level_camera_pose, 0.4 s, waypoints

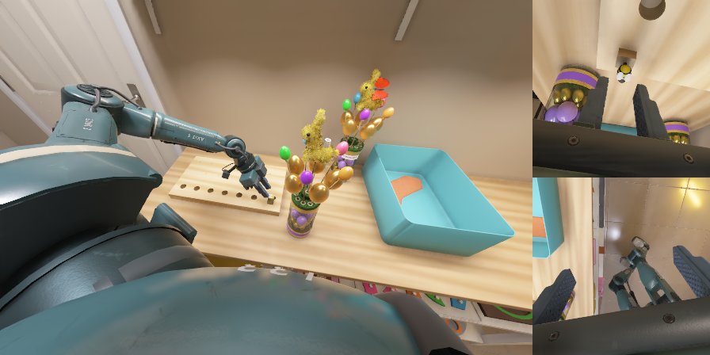R 530 115 -5, 0 100 -1, 15 -1 -99, 110. L 1 498 417, 48 87 -9, 20 -1 98, 29. Base. Head 37 46. Camera 599, 0 72 70, 100 0 0
R633529249500600499515499401110 L500624354548587491520499598029 B500500500 E500500

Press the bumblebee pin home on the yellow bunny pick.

L500626355548587491519499598029
